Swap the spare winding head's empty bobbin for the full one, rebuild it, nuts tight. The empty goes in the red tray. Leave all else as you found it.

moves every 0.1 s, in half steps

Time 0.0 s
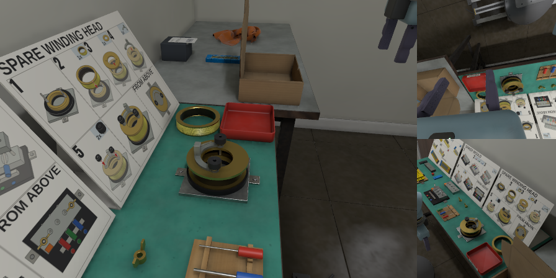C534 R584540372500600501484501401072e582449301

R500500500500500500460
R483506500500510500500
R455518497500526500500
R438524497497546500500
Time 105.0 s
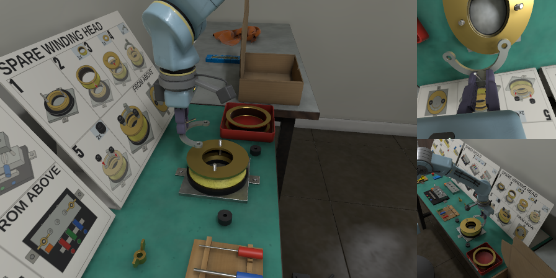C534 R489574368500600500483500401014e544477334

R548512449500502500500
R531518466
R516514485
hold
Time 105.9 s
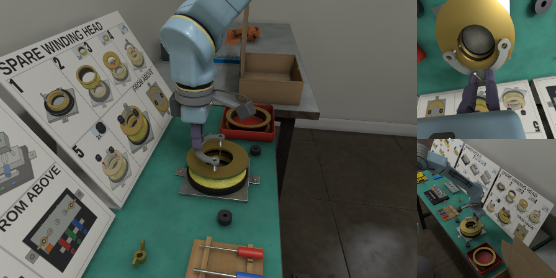C534 R494578361500600500482500402014e547472330

R500514500
R500514500
R500514500
R500514500
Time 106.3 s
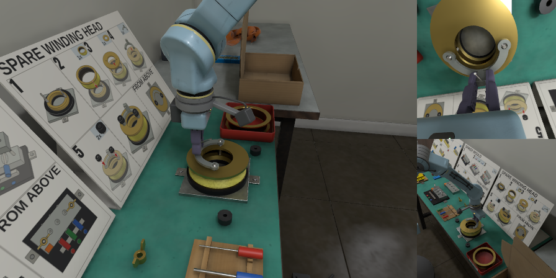C534 R494581361500600500482500402014e546474332

R500514500
hold
R500504500
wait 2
R500504500499500499510
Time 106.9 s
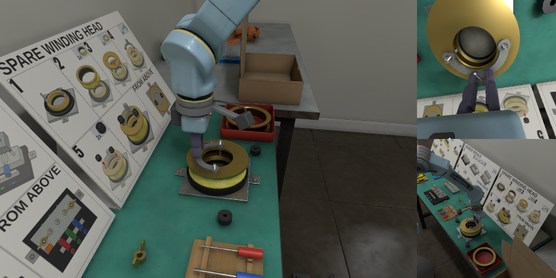C534 R494582361499600500482500402014e545474332

R500504500499500499507
hold
hold
hold
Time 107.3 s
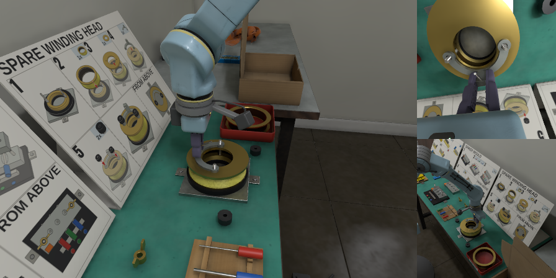C534 R494582361500600500482500402015e545475332

hold
hold
hold
R500498497
R499490496
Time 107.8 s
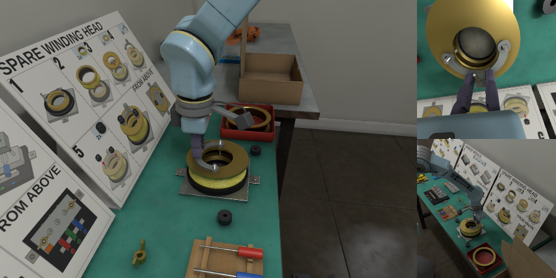C534 R494582361500600500482500402021e545475332

R499472496
R499450499e520476486
R510446482500486500510e528468478
R524458451500462500500e536460468
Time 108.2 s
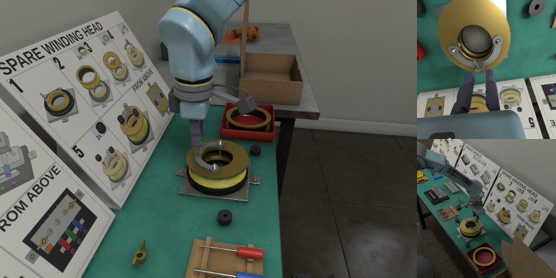C534 R495573359500600500486500401022e549470329

R536476422500440500500e540460464
R545490411500426500500
R546510410500420500500
R546528413500416500500
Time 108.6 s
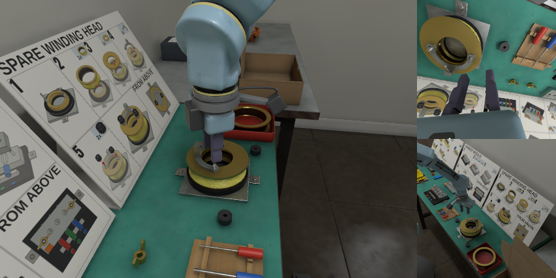C534 R504571341500600501539500408031e557462321

R540550430497420500500
R527574456497432500500
R513576479500452500500
R504554493500480500500
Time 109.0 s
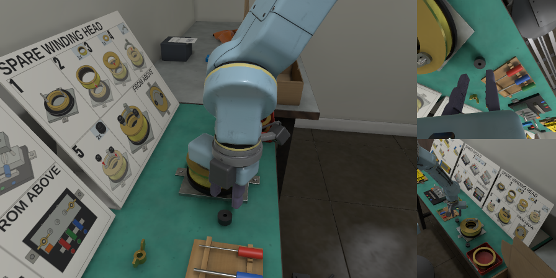C534 R510585330500600500579500439031e553465324

R501530499
R500512500
hold
hold
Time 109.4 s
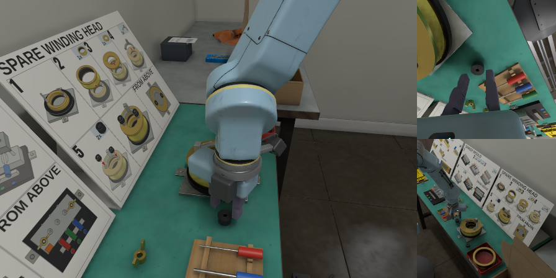C534 R510589329500600500580500440031e550467326

hold
R499512501
R497524500
R497528500
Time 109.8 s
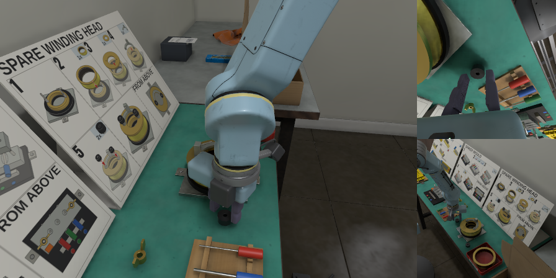C534 R510593329500600500580500440031e548469327

R500524500
R499518501
R496510504
R496504504
